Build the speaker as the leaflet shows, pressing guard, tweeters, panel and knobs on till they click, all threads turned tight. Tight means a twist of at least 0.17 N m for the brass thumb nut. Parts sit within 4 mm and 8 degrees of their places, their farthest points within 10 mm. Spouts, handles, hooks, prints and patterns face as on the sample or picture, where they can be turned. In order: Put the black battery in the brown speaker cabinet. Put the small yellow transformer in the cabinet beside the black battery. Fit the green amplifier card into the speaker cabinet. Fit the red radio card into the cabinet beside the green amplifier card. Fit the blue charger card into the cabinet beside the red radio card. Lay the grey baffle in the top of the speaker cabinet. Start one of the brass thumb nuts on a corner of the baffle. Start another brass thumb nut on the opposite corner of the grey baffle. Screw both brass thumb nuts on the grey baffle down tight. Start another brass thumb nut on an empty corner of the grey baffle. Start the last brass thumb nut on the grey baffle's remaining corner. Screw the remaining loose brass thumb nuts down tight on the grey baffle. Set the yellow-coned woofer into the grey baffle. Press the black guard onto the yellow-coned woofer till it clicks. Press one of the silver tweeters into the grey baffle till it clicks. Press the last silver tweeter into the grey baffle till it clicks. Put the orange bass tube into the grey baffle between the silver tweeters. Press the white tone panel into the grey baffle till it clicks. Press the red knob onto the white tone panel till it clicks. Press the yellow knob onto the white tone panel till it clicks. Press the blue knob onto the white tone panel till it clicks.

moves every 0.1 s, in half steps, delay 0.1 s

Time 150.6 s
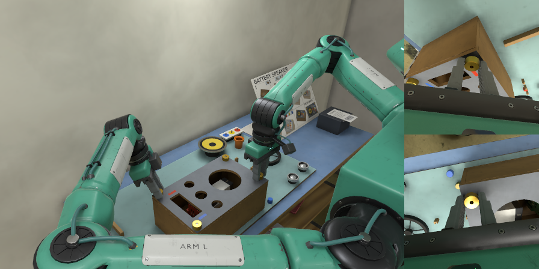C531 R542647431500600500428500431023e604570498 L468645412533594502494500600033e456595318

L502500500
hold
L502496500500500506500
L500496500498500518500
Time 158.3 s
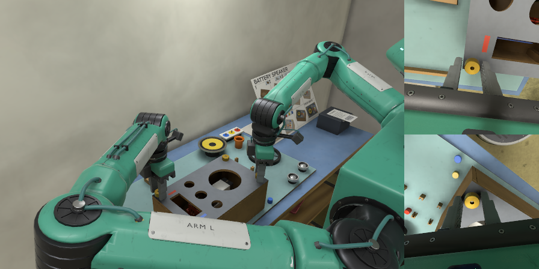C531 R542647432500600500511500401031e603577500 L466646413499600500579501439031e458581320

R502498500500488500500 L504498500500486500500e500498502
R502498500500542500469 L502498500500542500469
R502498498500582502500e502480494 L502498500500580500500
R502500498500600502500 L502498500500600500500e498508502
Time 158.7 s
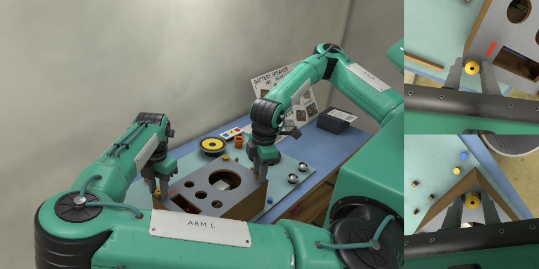C531 R542647431500600499508499400024e603576499 L467646413499600500578501437023e458582320

R502500502500606500500 L502498500502608500500
R502498502500606500500 L502498500502606500500e498508502
R502498502502608502500 L500498500500608500500
R502500502502608500500e500472490 L502498500502606500500
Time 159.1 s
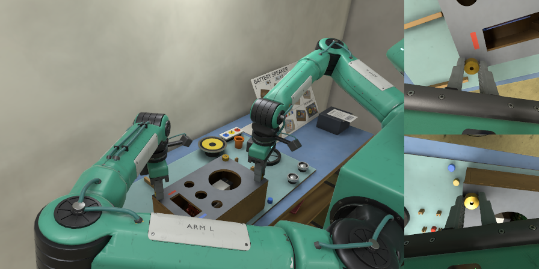C531 R542647431500600499436499423023e604571498 L467646413499600500511500401023e457583320

R502500502500608500500 L502498500502608500500
R502498502502606500500 L500498500502608500500e498508500
R502498502502608500500 L502498500502608500500
R502498502500610500500e502470486 L502498500502608500500e500506500
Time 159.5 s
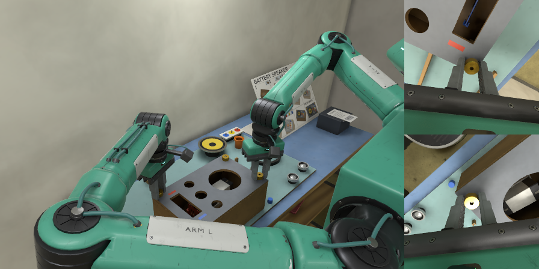C531 R542647431500600500400500492023e604565496 L467646413499600499437499422023e457585320

R504498502500608500500 L502498500502608500500
R504498502500606500500 L502498500502606500500
R504498502500606500500e498468482 L502498500502606500500e498506500
R504498502500606500500 L502498500502606500500
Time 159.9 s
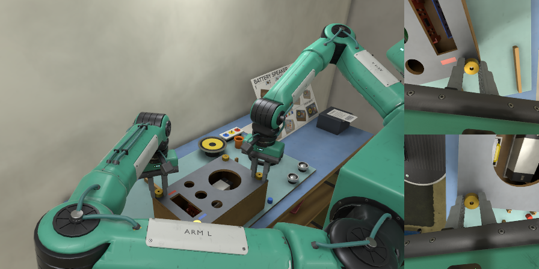C531 R542647431500600500425500566023e604558492 L467646413499600499400499490023e457587320

R504498502500606500500 L502498500500606498500
R504498502500608500500e500466476 L502498500500608498500e498508502
R504498502500608500500 L502498500500608498500
R504498500500608500500 L502498500500608500500
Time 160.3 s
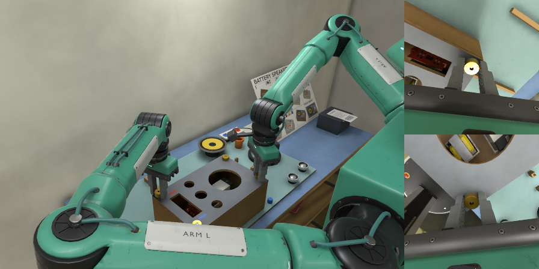C531 R542647431500600500493500600023e604551487 L467646413498600500423499564023e456588320

R504498500500608500500e498462470 L502498500500608498500e498506502
R504498500500608500500 L502498500500608498500
R504498500500608500500 L502498500500608500500
R504498500500608500500e496458460 L502498500500608500500e500504504
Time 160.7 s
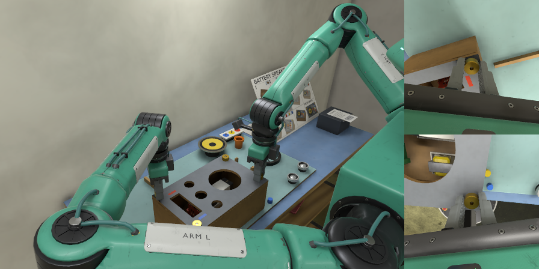C531 R542647432500600500567500574023e603542480 L467646413498600500492500600023e456590320

R504498500500606500500 L502498500500606500500
R504498498500606500500 L502498500500606500500
R502498498500606500500 L502498500500608500500e500504506
R502498498500604502500 L502498500500606500500
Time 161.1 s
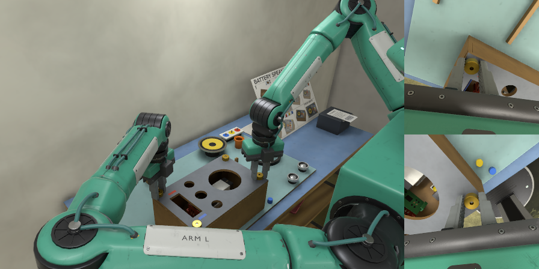C531 R542647432501600500600499505023e603533470 L467646413499600500565501576023e456591320

R502498498500592502500 L502498500500592502500
R502498498500572502500 L502498500500572502500
R502498498500542502500 L502498500500542500500
L502498500500516500500
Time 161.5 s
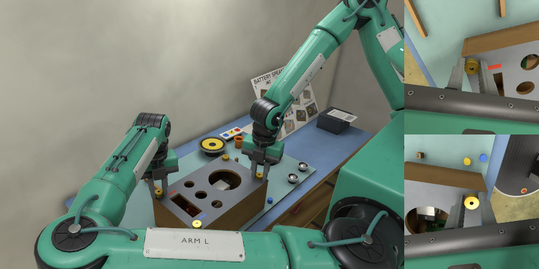C531 R542647432500600500585500447023e602528461 L467646413499600500597501525023e456592320

hold
hold
R502498498500500502510 L502498500500500502510
R502498498500500502508 L500498500500500502508
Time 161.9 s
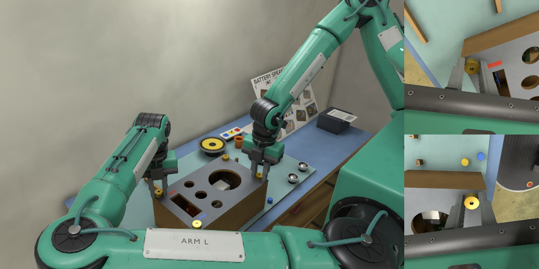C531 R542647432500600500583499444028e602527461 L467646413499600500598501522029e456592320

hold
R502498500500498500500
R502498502500494500500 L504496500500494500500
R502498502500470500500 L504496500500472500500e500494502
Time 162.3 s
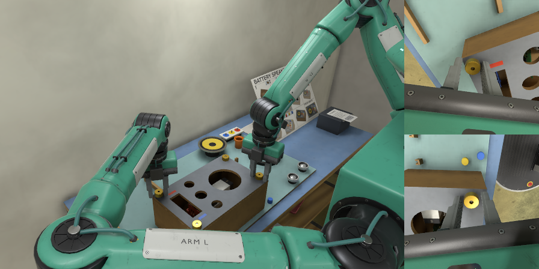C531 R542647431500600500584500445031e602527461 L466646413499600500597501524031e456592320

R504500500500442500500 L504498500500444500500
R504500500500418500500 L504498500500418500500
R502500500500402500500 L502500500500400500500e500496502
R502498500500396500500 L502498500500394500500
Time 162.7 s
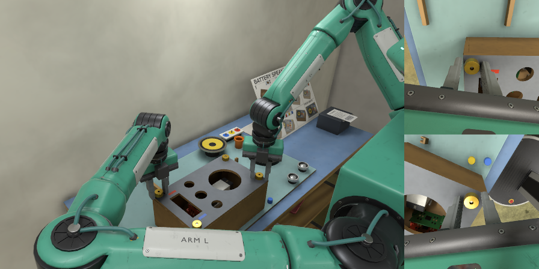C531 R542647431501600500600499498031e603533471 L466646413499600500570501571031e456591320

R504498500500394500500 L502498500500392500500e502488506
R504500500500394500500 L504498498498392500500
R502500500500394502500e502544540 L504496500500392500500
R502498500500394502500 L504498500500392500500
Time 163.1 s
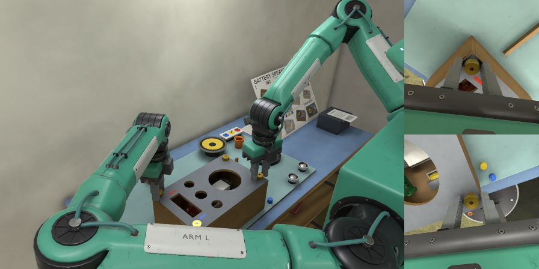C531 R542647432500600500573500569031e604543481 L467646413499600500499500600031e456589320

R504498500500392500500 L502498498500390500500
R504500500500394500500 L502498500500392500500e500496502
R502500500500394500500 L502498500500394500500
R502498500500394500500e498536524 L504498500500394500500e502490506
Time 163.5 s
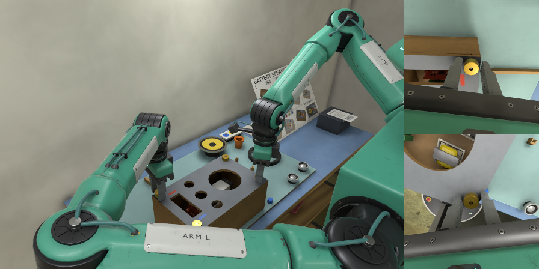C531 R542647432500600500502500600031e604552488 L467646413499600500428499569031e456589320

R502498500500394500500 L502498500498394500500
R504500500500394500500 L502496500500392500500
R502500500500396500500e500534520 L504498500500394500500e500494504
R502498500500394500500 L504498500500392500500
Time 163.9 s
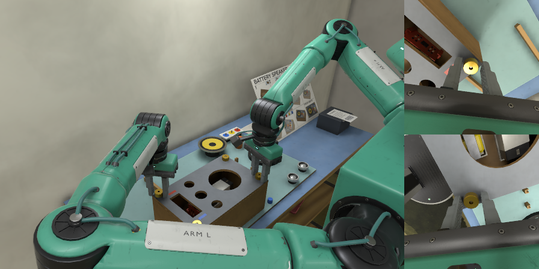C531 R542647432500600500431500572031e604559492 L467646413499600500400499497031e457587320

R504498498500394500500 L502496500500392500500
R504500498500394500500e500532516 L502498500500394500500e500492504
R502500500500394500500 L502498500500394500500
R502498500500394500500 L504496500500392500500
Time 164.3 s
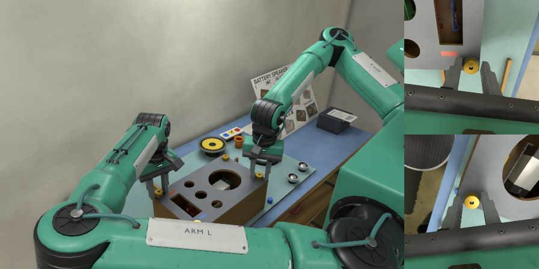C531 R542647431500600500400500503031e604565496 L466646413499600500431499427031e457585320

R502498500500394500500e500528512 L504498498500392500500e500490504
R504500500500394500500 L502498500500394500500
R502498500500392500500e500528512 L502498500500392500500
R504500500500392500500 L504500500500392500500
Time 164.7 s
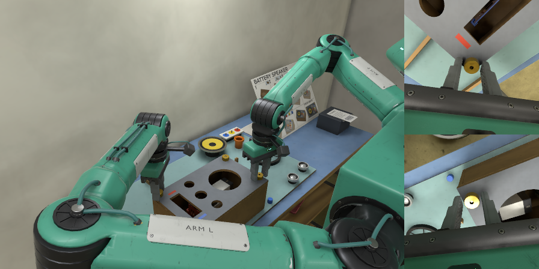C531 R542647432500600500428500431031e604571498 L466646413499600500504500400031e457584320

R502498500500394500500e498522508 L504498500500392500500e502490504
R504500500500394500500 L502496500500392500500
R502498498500396500500 L502496500500396500500
R502500500500408500500e498520506 L504498500500406500500e502492504
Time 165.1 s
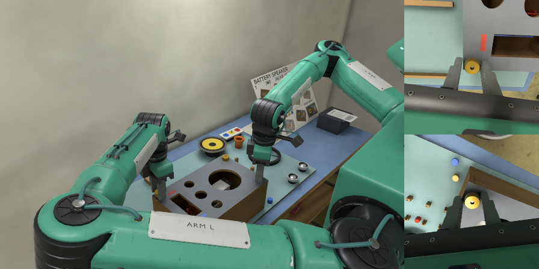C531 R542647431500600500497500400031e603577500 L467646413499600500574501432031e457582320

R502498500500432500500 L502498500500432500500
R504498500500486500500 L502498500500486500500
R504498500500542500469 L502498498500542500469
R502498500500580502500e502484496 L502498498500580500500e500506504
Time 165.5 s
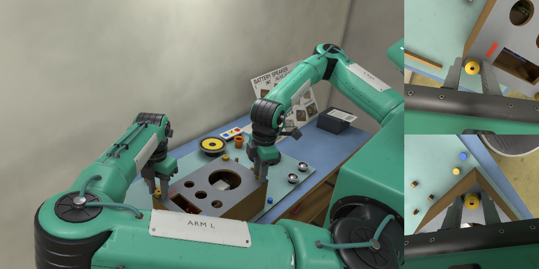C531 R542647432500600500511499401027e603577500 L467646413499600500582501443024e458582320

R502498500500600502500 L502498500500600502500
R502500500500606500500e500476492 L502498500502606502500
R502500502500608500500 L502498500502608500500
R502498502502608502500 L502498500502608500500e498510500
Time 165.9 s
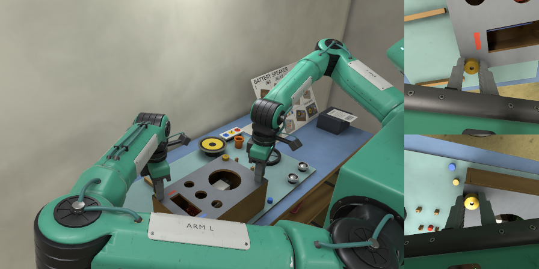C531 R542647431500600499440499420023e604572498 L467646413499600500521500402023e457583320

R502498502502610500500 L502498500502608500500
R502498502500610500500e500474490 L502498500502608500500e500506502
R502498502502608500500 L502498500502606500500
R502498502502608500500 L502498498502608500500
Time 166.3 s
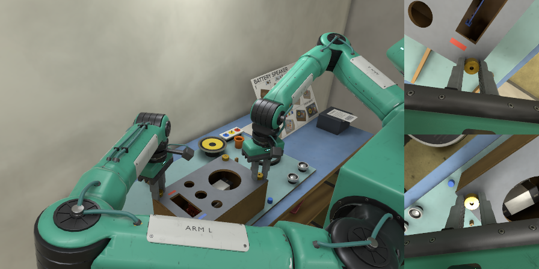C531 R542647431500600500401500487023e603567496 L467646413499600499446499416023e457585320

R504498502500608500500e502472488 L502498498502608500500e500508500
R504498502500608500500 L502498498500608500500
R504498502500608500500e502468484 L502498498500608500500
R504498502500608500500 L502498498500608500500
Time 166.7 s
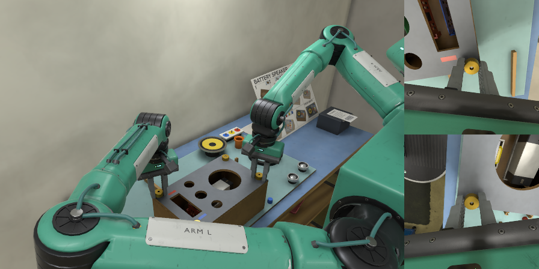C531 R542647431500600500421500561023e604560493 L467646413499600500402499480023e457587320

R504498502500608500500 L502498498500608500500e498508502
R506498502500608500500 L502498498500608500500
R506498502500608500500e500464478 L502498498500608500500e502504502
R506498500500606500500 L502498498500606500500
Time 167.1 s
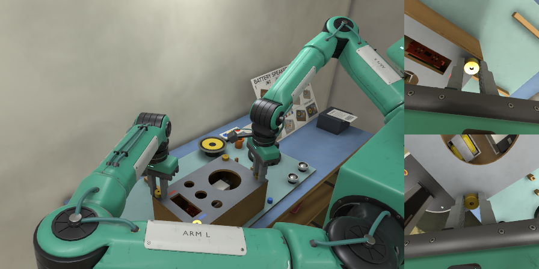C531 R541648431500600500488500599023e604553489 L467646413499600500417499556023e456588320

R506498500500608500500 L500498498500608500500
R506498500500608500500e500464470 L500498498500608500500e498508504
R506498500500610500500 L500498498500608500500
R506498498500608500500 L500498500500608500500e500502506
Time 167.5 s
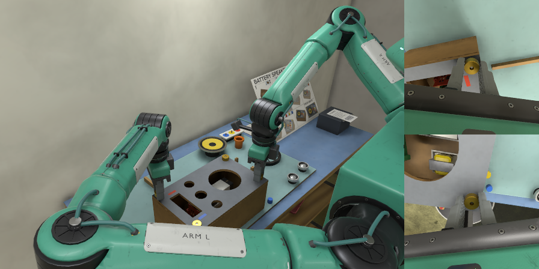C531 R542648432500600500563500578023e604545483 L467646413499600500482500598023e456590320

R506498498500606500500 L500498500500606500500
R504498498500608500500e496456456 L500498500500608500500
R504498498500608500500 L500498500500606500500
R504498496500606502500 L500498500500606500500e498508502
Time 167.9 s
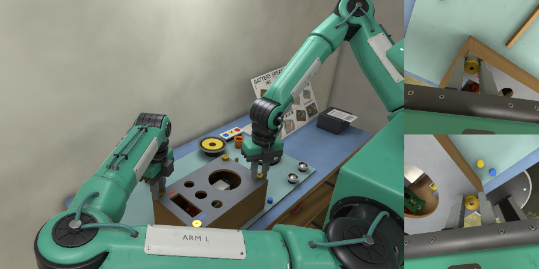C531 R542648432501600500599499510023e603536473 L467646413499600500556501583023e456591320

R504498496500604502500 L500498500500606500500
R502498496500592502500 L500498500500592500500e500500506
R502498496500574502500 L502498500500574500500
R502498498500542502500 L502498500500544500500
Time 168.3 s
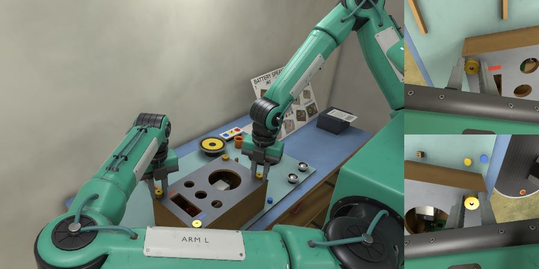C531 R542648432501600500584499446023e602529463 L467646413499600500596501529023e456591320

R502498498500514502500
hold
hold
R500498498500498502510 L502498500500500500510
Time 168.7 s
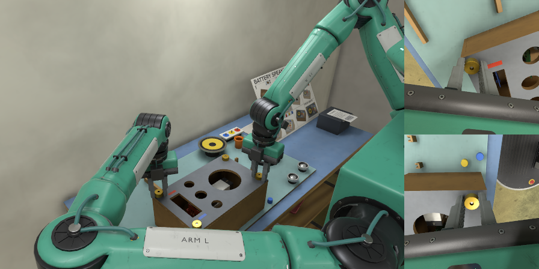C531 R542648432501600500580499440023e602528462 L467646413499600500597501522023e456592320

R500498498500498502508 L502498500500500500508
R502498498 L502498500
hold
R504498500500484500500 L504496500500484500500
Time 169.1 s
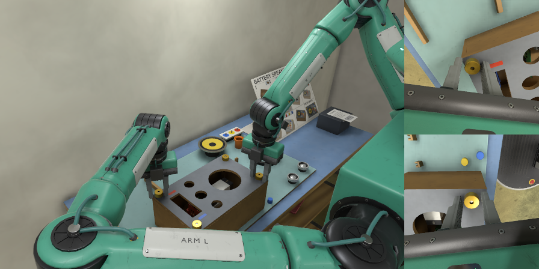C531 R542648431500600500581500441031e602528462 L466646413499600500597501522031e456592320

R502498500500458500500 L504498500500456500500
R502500500500430500500 L502498500500428500500
R502500500500408500500 L502498500500408500500e500496502
R504500500500396500500 L502498500498398500500
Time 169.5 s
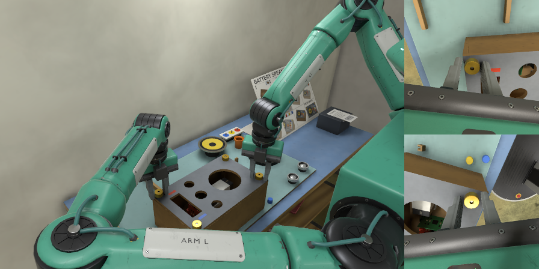C531 R542648431500600500599500484031e603533470 L466646413499600500576500565031e456591320

R504498500500394500500 L504498500498394500500e500492504
R504498500500394500500 L504498500500394502500
R502498500500392500500 L502496500500392502500e502490504
R502500500500392500500 L502498500500392500500
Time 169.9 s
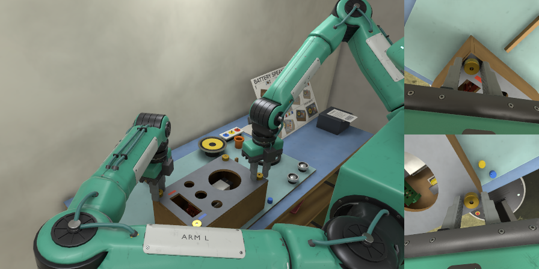C531 R542648431501600500580499559031e603543480 L467646413499600500508500600031e456590320

R502500500500394502500e502540534 L502496500500392500500
R502498500500394502500 L502496500500392500500
R504498500500394500500 L504498498500394500500
R504500500500394500500 L504498498500392500500e500496502
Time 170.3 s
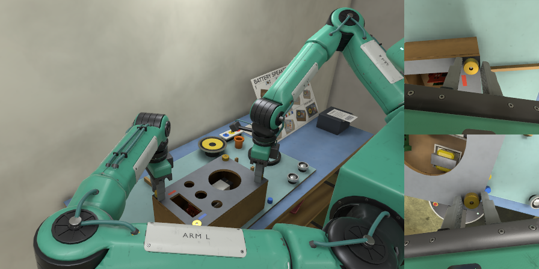C531 R542647431500600500515500599031e604551487 L467646413499600500435499576031e456589320

R502500500500392500500 L502498500500392500500
R502500500500392500500e498536520 L502498502500392500500e502490506
R502500500500394500500 L502500500498394500500
R504498500500394500500 L504496500500394500500
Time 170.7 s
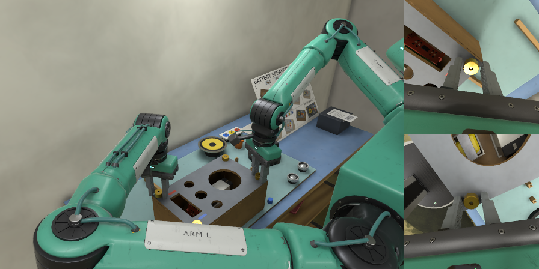C531 R542648432500600500441500581031e604558492 L466646413499600500400499508031e457587320

R504498500500392500500e500534518 L504496500500392500500e500492504
R502498500500394500500 L502498500500392500500
R502498498500392500500 L502498500500392500500
R502500500500392500500e500530514 L504498498500392500500e502492504
